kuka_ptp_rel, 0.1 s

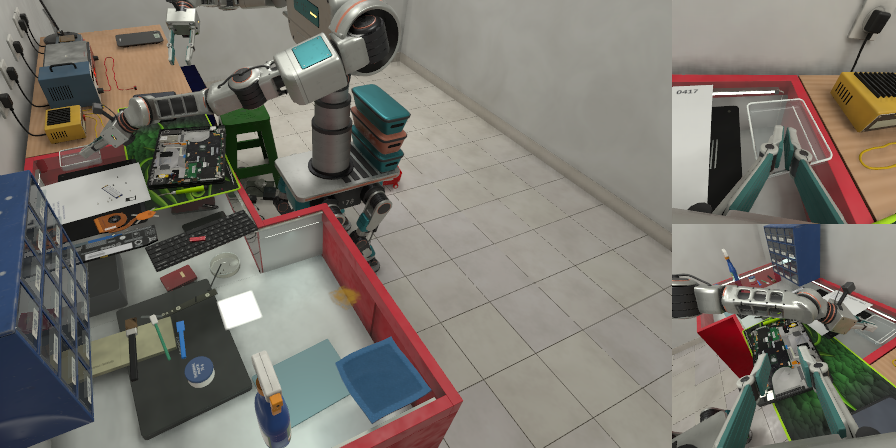R joints 63 59 -55 123 -99 54 -28, 534 -121 1047, 32 80 -50, 93 -37 0, 42. L joints 73 -8 -81 24 50 -26 -142, 890 -22 832, 78 -30 -54, -36 -93 0, 3. Torso joints 267. Camera 671 1339 1595, -33 -65 -68, -90 43 3

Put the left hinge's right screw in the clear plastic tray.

L: PTP_REL {A1 -0.06, A2 -0.49, A3 0.03, A4 -1.00, A5 0.52, A6 0.53, A7 -0.94}
L: GRIP(0.2)
